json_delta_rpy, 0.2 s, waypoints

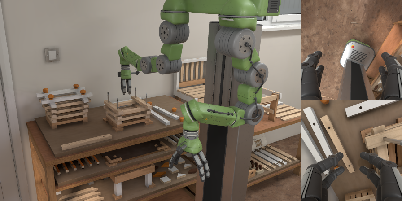R 92 -709 169, 0 1 -100, 30 95 1, 36, tips 19 -26 147, 18 26 146, -18 26 147, -18 -26 146. L 264 190 110, 0 0 -100, 35 -94 0, 126, tips 18 74 147, 18 -74 147, -18 -74 147, -18 74 147. Base. Camera 945 1017 770, -49 -81 -33, -86 52 1

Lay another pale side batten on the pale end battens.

{"right": {"position": {"x": -20.8, "y": -20.5, "z": -21.3}, "rotation": {"roll": -0.6, "pitch": -0.1, "yaw": 8.5}, "grip": 0.29, "thumb": {"thumb_x": 0.0, "thumb_y": -0.1, "thumb_z": 0.0}, "index": {"index_x": 0.0, "index_y": 0.2, "index_z": 0.0}, "middle": {"middle_x": 0.0, "middle_y": 0.7, "middle_z": -0.1}, "ring": {"ring_x": 0.0, "ring_y": -0.1, "ring_z": -0.1}}, "left": {"position": {"x": 0.2, "y": -0.2, "z": 0.0}, "rotation": {"roll": 0.1, "pitch": 0.0, "yaw": 0.0}}, "base": {"forward": 0.1, "left": 0.0, "turn_left": 0.0}}
